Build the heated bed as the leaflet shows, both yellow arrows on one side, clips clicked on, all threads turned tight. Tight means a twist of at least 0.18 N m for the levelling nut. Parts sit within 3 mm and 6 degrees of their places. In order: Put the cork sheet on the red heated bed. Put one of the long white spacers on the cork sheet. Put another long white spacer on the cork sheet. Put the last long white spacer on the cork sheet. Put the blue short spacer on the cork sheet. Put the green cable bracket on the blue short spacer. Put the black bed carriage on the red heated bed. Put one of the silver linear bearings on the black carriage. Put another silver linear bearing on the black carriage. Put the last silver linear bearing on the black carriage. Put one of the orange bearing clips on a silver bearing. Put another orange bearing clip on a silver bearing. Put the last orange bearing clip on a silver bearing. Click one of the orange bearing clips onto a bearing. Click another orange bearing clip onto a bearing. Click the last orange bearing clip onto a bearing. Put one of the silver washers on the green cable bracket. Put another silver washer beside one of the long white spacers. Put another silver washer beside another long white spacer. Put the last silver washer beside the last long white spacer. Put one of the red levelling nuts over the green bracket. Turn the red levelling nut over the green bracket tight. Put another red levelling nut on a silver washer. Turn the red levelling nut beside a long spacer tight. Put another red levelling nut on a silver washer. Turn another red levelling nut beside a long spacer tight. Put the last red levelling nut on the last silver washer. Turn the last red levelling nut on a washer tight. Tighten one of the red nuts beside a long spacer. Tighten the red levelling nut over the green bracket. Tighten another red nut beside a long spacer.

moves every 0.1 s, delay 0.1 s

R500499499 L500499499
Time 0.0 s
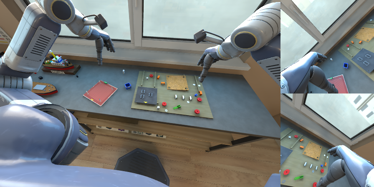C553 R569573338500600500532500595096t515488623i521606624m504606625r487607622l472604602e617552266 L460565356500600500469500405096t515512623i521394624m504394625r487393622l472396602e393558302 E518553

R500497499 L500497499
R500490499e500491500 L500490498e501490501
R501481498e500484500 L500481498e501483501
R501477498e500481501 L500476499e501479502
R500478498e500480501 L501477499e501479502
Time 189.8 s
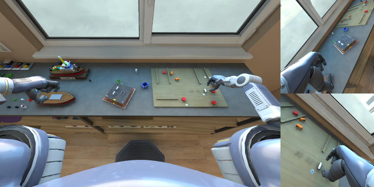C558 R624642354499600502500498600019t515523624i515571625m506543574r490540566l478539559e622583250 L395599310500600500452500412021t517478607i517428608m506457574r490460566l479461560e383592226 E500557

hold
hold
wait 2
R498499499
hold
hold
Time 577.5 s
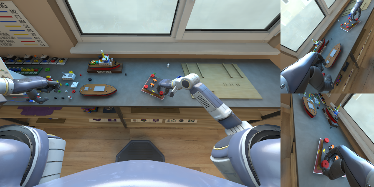C558 R538645345500600500444499583023t514529624i524567625m507567625r491541558l479540552e603608265 L395600310500600500452500412021t517478607i517428608m506457574r490460566l479461560e384592226 E500557

R500500500500554500500r499501498l500501499
R500499500500556500500
R501499500500556500500e460518521
R501500500500556500500t503511497m499497499r500502499l500501499
R502500500500555499500t502510498i499496499r500501500e465500538
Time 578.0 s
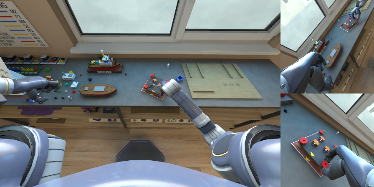C558 R538644345499600501542500591023t514528624i524566625m506566625r490542556l478541551e582621270 L395599310500600500452500412021t517478607i517428608m506457574r490460566l479461560e384592226 E500557

R501499500499539499500t501504499i500499500m500499500
R501498500499517499500t500499500i500501500m501501500r500499500l500499501
R502497500t500498500i500502500m501502500r500499500
R502496499500498499500t501498500i500504500m500503500
R502497499500480500500t501497500i500504500m500504500
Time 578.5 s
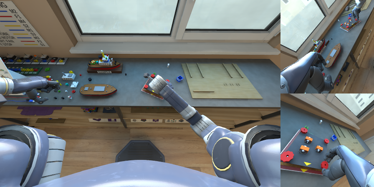C558 R538643345500600501570500571027t514526624i524567625m507567625r490542556l478541551e576620278 L395600310500600500452500412021t517478607i517428608m506457574r490460566l479461560e384592226 E500557

R501499499499458500500i500502500e526501472
R501500498499447499500t500497500i500501500r500499502l501499504
R501500498500445500500t500499500r500499506l501499503e536491472
R500500499500444500500r500499505l501499506
R501500499500444500500i500501500
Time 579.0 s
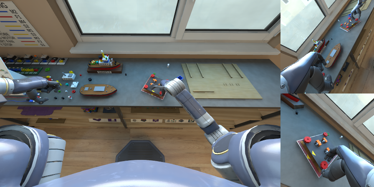C558 R538643345500600500495500600033t514523624i524570625m507571625r490541560l478540554e589619266 L395600310501600500452500412021t517478607i517428608m506457574r490460566l479461560e384592226 E500557

R501500499500446501500t501500500r500500502l500499504
R502500499500448501500r500500502l500500502
R502499499500449500500r500500502
R501499500500450501500r500500502
R500499500500449501500r500500502
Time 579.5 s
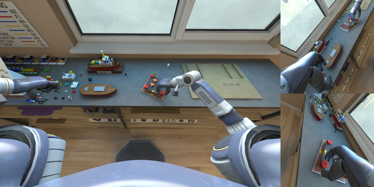C558 R538644345501600500410501543033t515523624i524571625m507571625r490540564l478539559e606601273 L395600310500600500452500412021t517478607i517428608m506457574r490460566l479461560e384592226 E500557

R499498500500446501500r500500502
R500498500500445500500e482477548
R500499500500445500500
R500499499500444500500e470475546
R500499499500444500500
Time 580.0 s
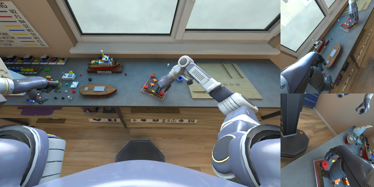C558 R538643345500600500411500454033t515523624i524571625m507571625r490540566l478539559e599592292 L395600310500600500452500412021t517478607i517428608m506457574r490460566l479461560e384592226 E500557

R500499499500455500500
R500499499500477500500
hold
hold
hold
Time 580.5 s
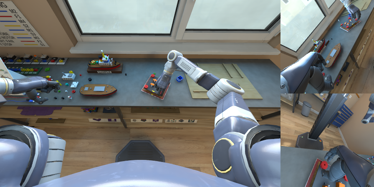C558 R538643345500600500446500416033t515523624i524571625m507571625r490540566l478539559e587585305 L395600310500600500452500412021t517478607i517428608m506457574r490460566l479461560e384592226 E500557

hold
R500503499500499500500t500503500i500498500m500497500
R500506499t500505500i500496500m500495500
Rt500505500
R501501499501505501500i500496500m500497500
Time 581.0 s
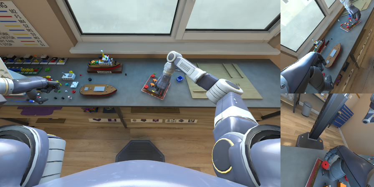C558 R538644345500600500447500415027t515526625i524568625m507567625r490540566l478539559e586585305 L395600310501600500452500412021t517478607i517428608m506457574r490460566l479461560e384592226 E500557

R501500499501524500500t500503499i500501500m500499499e518507485
R501500499500544500500t500507498i500499500m499497499r500500498l501500499
R502499499500554501500t501511497i499497499m499496498r500500497l501500497e535520460
R502499498500556501500
R501499498500556501500t503510498i499495499m500494498r500500497
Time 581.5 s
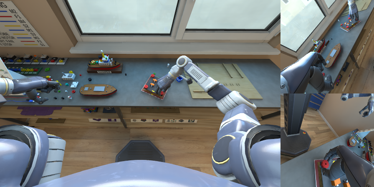C558 R538645345500600501406501466023t514529624i524568625m506567625r490540564l479539557e597591294 L395600310501600500452500412021t517478607i517428608m506457574r490460566l479461560e384592225 E500557

R500499498500555500500r500500497l500500498e519520455
R500499498500552500500l500500498
R500499498500550500500r500500497l500501498
R500500499500549501500
R500500499501548500500r500501497l500501498
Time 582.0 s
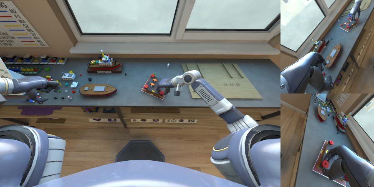C558 R538645345500600499420501560023t514529624i523567625m506566625r490540560l479540554e606602271 L395599310501600500452500412021t517478607i517428608m506457574r490460566l479461560e384592226 E500557

R500499499501549500500
R499499499500552500500
R500499500500555500500m500495499r499501498l500501498
R500499500500556499500e459522515
R500499500500556499500
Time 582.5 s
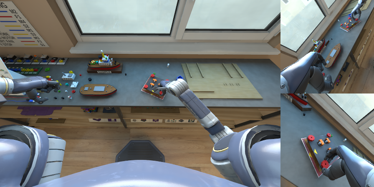C558 R538645345499600499514501599023t514528624i523567625m506565625r490542556l478542551e589619267 L395599310500600500452500412021t517478607i517428608m506457574r490460566l479461560e384592226 E500557

R500499500500557499500t503511497r500502499e462504535
R500499499501547499500t502506498i500498499m500498499r500501500
R500498500501525498500t500501500i500501500m500500499r500499500
R501496500500508499500t500499500i500502500m500501500
R501495499500500500500t501498500i500503500m500503500r500499500
